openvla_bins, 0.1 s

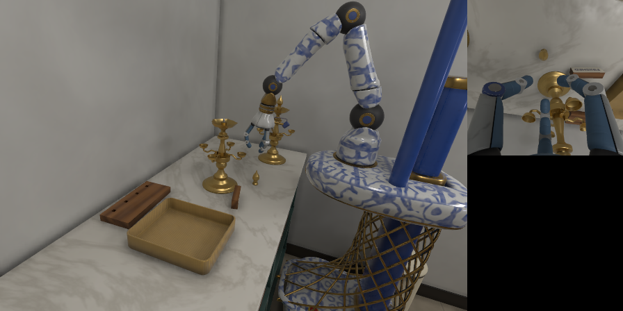R 98 -38 1075, -19 89 41, -60 23 -77, 46, tips 0 -31 147, 27 15 147, -27 16 147. Base. Camera 555, 7 -92 -39

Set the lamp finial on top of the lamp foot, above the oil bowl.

129 141 135 127 118 118 83 128 128 128 128 128 128 128 128 128 128 128 128
